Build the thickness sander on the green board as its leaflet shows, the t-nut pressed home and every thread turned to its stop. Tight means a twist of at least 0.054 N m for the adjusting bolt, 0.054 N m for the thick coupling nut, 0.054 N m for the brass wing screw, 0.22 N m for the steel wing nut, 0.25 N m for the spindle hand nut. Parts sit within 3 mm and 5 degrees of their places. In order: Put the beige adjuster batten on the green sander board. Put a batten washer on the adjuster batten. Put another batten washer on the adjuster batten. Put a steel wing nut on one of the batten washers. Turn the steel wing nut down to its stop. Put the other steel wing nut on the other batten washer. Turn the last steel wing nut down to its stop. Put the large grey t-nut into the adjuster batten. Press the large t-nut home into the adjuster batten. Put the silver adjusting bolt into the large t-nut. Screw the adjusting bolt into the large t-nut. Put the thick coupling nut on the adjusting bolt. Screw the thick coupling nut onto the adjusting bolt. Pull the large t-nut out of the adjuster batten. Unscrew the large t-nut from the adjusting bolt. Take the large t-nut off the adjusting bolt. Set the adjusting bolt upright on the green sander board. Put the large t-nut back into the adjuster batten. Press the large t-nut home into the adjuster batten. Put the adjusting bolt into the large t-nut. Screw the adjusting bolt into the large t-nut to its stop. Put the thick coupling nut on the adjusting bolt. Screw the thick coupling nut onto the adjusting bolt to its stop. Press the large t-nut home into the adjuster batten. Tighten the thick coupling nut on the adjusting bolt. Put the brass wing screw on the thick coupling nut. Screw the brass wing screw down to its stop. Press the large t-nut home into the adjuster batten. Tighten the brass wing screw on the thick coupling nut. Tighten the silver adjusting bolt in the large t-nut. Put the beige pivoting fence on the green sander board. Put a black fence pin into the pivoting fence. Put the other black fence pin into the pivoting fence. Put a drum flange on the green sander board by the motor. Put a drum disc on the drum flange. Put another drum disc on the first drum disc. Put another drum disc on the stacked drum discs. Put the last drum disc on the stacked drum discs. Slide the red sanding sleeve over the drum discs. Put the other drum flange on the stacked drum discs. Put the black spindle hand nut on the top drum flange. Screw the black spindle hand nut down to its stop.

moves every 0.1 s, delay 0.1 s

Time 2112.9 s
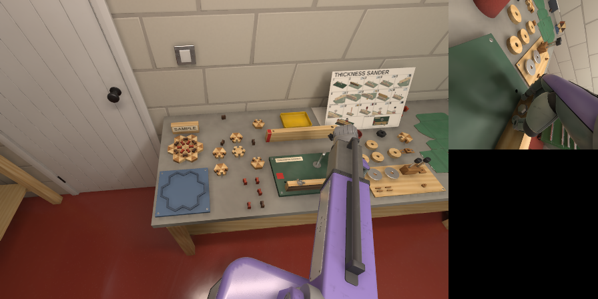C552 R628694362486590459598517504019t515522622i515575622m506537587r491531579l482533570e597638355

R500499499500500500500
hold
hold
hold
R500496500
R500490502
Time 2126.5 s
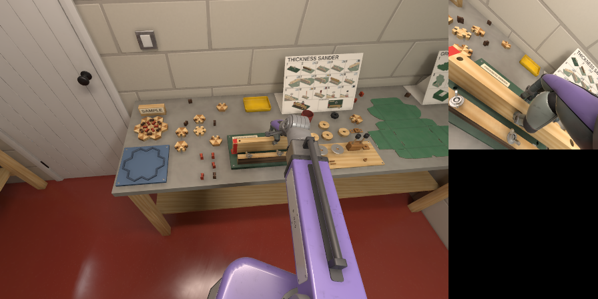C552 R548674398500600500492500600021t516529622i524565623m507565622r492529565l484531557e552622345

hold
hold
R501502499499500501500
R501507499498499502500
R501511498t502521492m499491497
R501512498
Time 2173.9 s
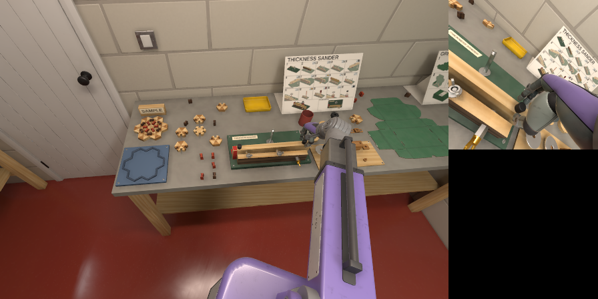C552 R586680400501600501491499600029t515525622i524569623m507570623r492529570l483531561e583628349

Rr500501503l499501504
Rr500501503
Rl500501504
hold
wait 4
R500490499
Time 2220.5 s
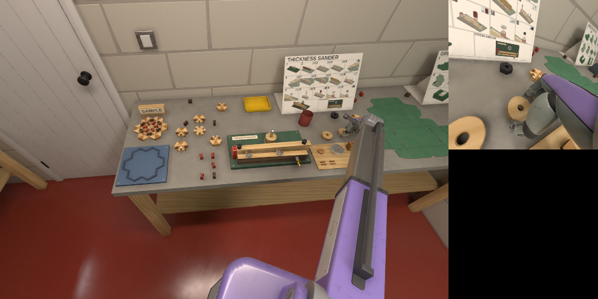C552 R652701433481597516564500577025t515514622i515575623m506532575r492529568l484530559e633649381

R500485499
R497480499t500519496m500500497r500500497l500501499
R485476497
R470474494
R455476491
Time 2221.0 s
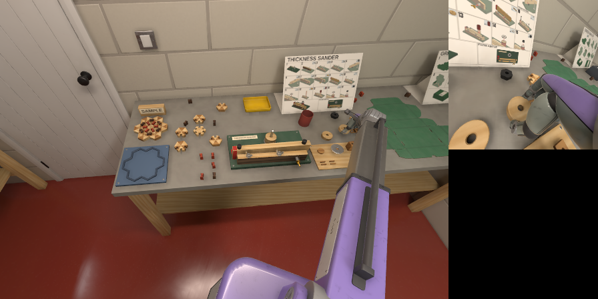C552 R649693433481597516564499577025t515514622i515575623m507532570r492528565l483531557e631643380

R446478489m500501499r499501498
R441481488
R440482488
R440482488
R440483489
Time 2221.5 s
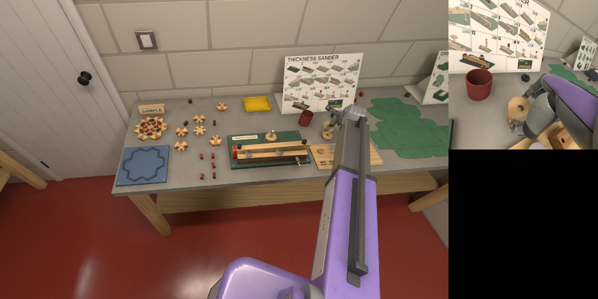C552 R621683428482597516564499577025t514514622i515575623m507532570r492529564l483531557e608634374

R439483488
R440485488
R440485488
R441485488
R440484488
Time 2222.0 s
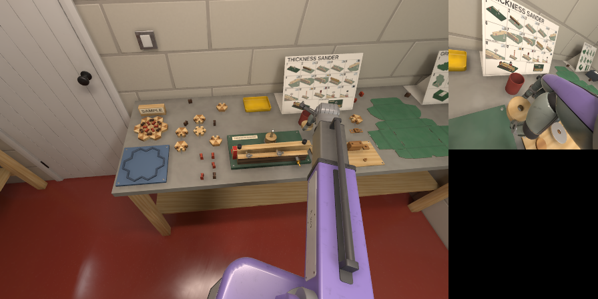C552 R591676422482597516564499577025t514514622i515575623m507532570r492529564l483531557e581627367

R440485488
R440487488
R442489488
R449495490
R459501492
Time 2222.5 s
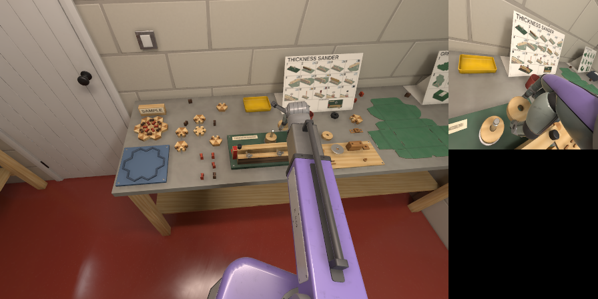C552 R561669417482597516564499577025t514514622i515575623m507532570r492529564l483531557e555621360

R477503495
R491501497
hold
hold
hold
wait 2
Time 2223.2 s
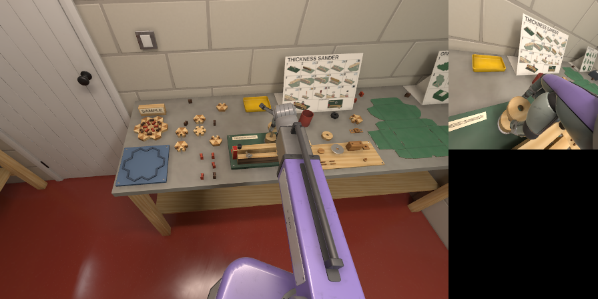C552 R552670415481597516564500577025t514514622i515575623m507532570r492529564l483531557e546622358

hold
R501499499
R502499499
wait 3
R501501500499500502500
R502502501499500503500
R502503501
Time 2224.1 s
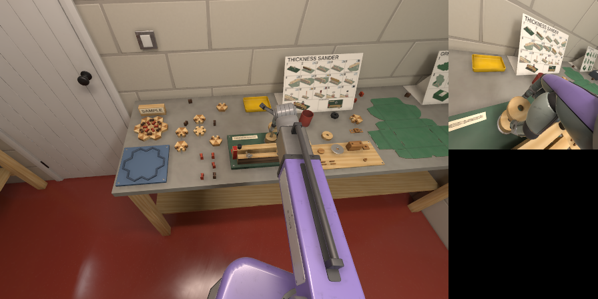C552 R553671416481597516564500577025t514514622i515575623m507532570r492529564l483531557e547622359

R501503500
R501503499
R501503499
R501504499
R501503499
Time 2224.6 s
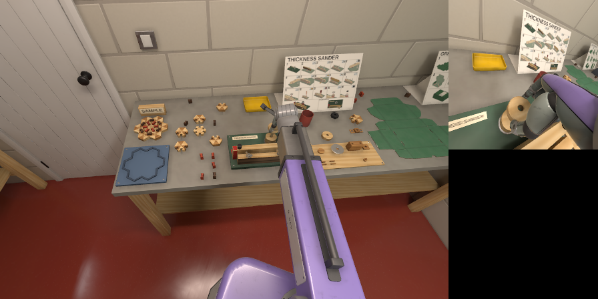C552 R553673416479597515564502577025t514514622i515575623m507532570r492529564l483531557e548623360

R501502498
hold
hold
hold
R500509499
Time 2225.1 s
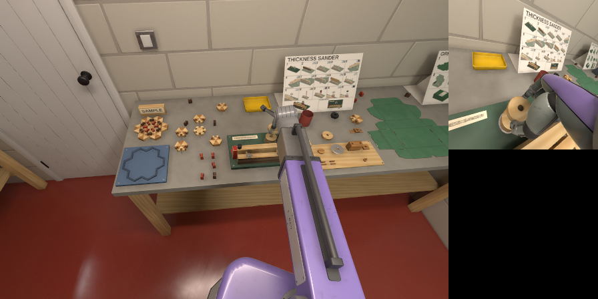C552 R553674416479597515564502577025t514514622i515575623m507532570r492529564l483531557e548624359

R500518499
R501524499
R501522499
R501516499
R501508499
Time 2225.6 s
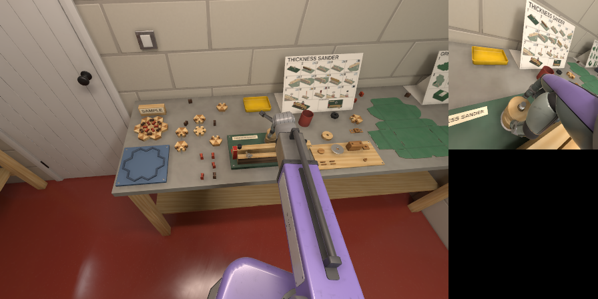C552 R553683416479597515564502577025t514514622i515575623m507532570r492529564l483531557e548632360

R501503499
R501501499
hold
hold
Rt501515498i502483498r500500499
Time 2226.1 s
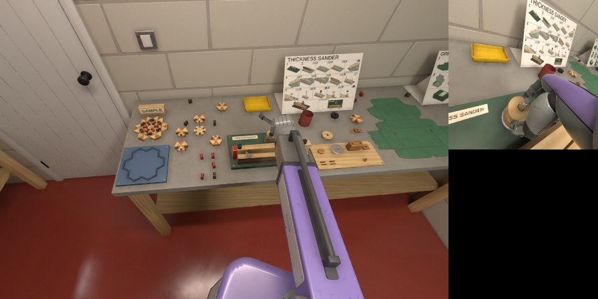C552 R553686416479597515564502577025t514514622i515575623m507532570r492529564l483531557e548634360

Rt500505500i500494500
Rt500499500i500501500r499500500
Rr499500500
Ri500501500r500500499
Rt500499500r500500499
Rt500497500i500503500
Rt500494499i500508499m500500505r500500503l500500503
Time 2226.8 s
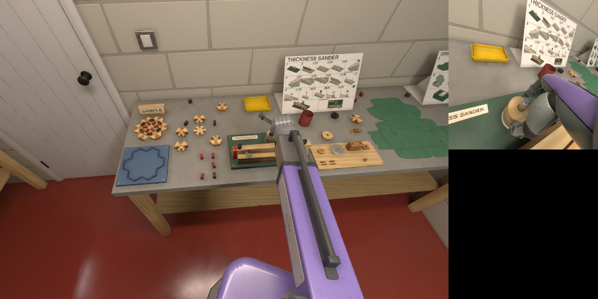C552 R553686416479597515564502577029t514511623i515578623m507533570r492529565l483531557e548634360

Rm499501510r500499505l500500505
Rt500499500i500506500m499501511r500502509l500501510
Rm499503510l500500506
Rt501502500m500503507r500501504
Rm500501503r499501503l500501502
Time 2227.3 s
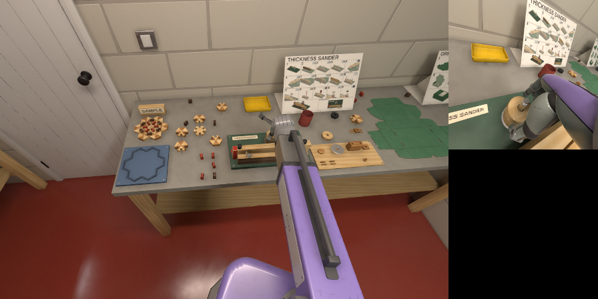C552 R553686416479597515564502577038t514507622i515587623m506534583r492530574l482531565e548634360

Rm500501503r499501504l500501505
Rl500501505
Rm500501502l500501502
Rl500501502
hold
R501497499t500498500i500502500
R501492499
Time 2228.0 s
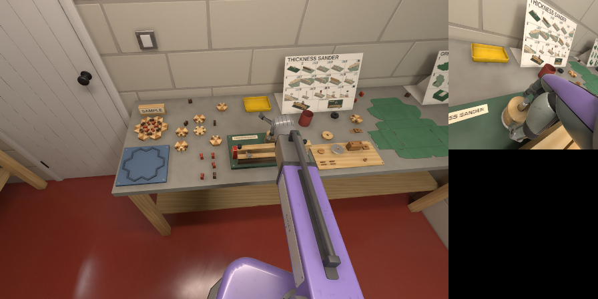C552 R553686416479597515564502577038t515508622i515587623m506536587r491531579l482532570e548634360

R501481499
R500469499
R508468500
R521477502
R536491505499500499500
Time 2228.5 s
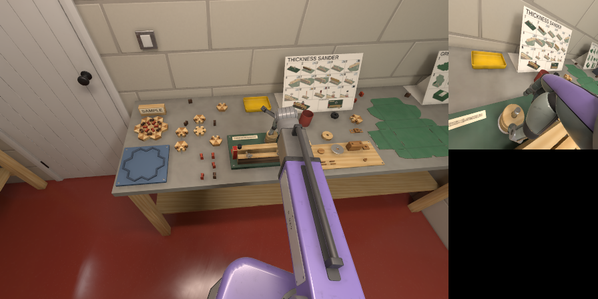C552 R555674416479597515564502577041t515506622i515588622m506536587r491531579l482532570e548626360

R547501507499500498500
R553507507499501498500
R555510507499501498500
R554511507499500498500
R554512508499500497500
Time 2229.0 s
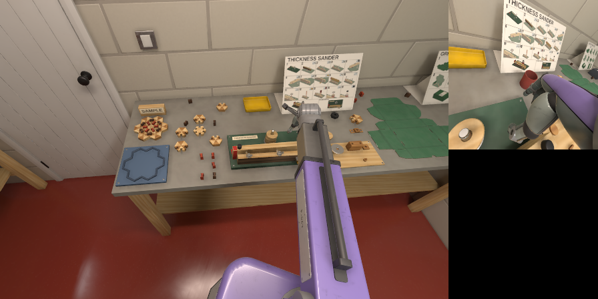C552 R579677420481597513564502576041t515506622i515589622m506536587r491531579l482532570e566626364

R554512508499500497500
R553512507499500497500
R553513507499501497500
R554514507499501497500
R553515507499500497500
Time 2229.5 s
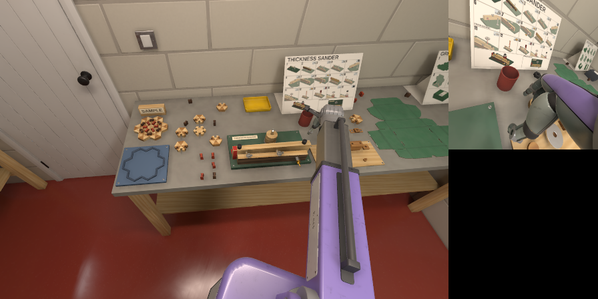C552 R606684424486598511564501576041t515506622i515589622m506536587r491531579l482532570e587631371

R551516507499500497500
R544519506
R535522504
R522518502500500499500
hold
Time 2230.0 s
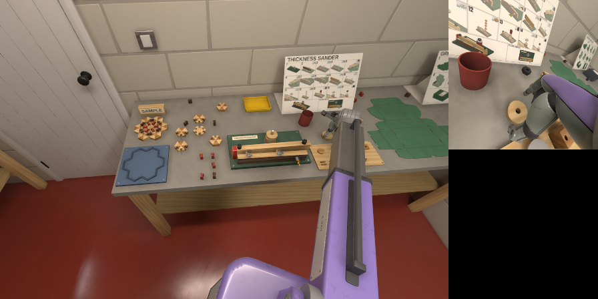C552 R628694427488599509564501576041t515506622i515589622m506536587r491531579l482532570e607639376

R502502499
hold
R500499499
hold
hold
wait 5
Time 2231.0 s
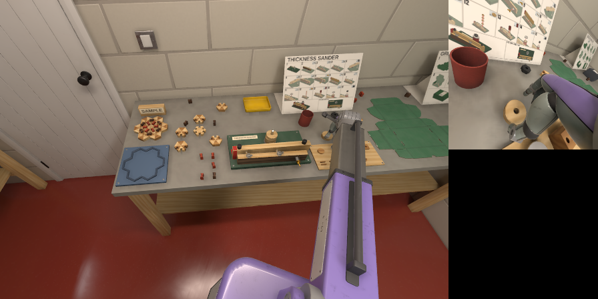C552 R629695428489599509564500577041t515506622i515589622m506536587r491531579l482532570e609642377

R499503499
R500507499
R500510499
R500510499
R500509499500501499500
R500508499
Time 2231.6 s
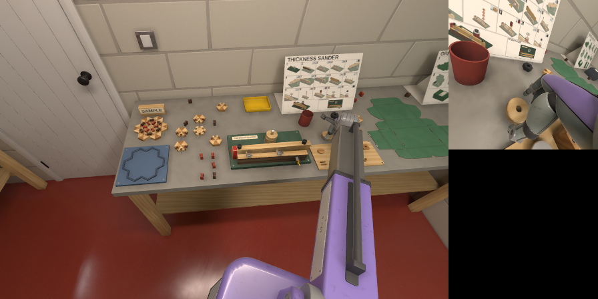C552 R629699428489599509564500577041t515506622i515589622m506536587r491531579l482532570e609645377

R500504499500500500500
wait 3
Rt500503500i500497500
Rt500504500i500495500
Rt500504500i500494500
Ri500493500
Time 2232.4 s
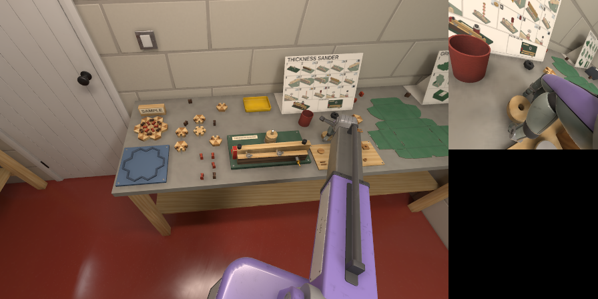C552 R629701428489599509565500576037t515508622i515586622m506536587r491531579l482532570e608647377

Ri500492500
Rt500501500i500492500
Rt500502500i500493500
Rt500504500i500498500
Rt500506499i500495500m500500499r500500498
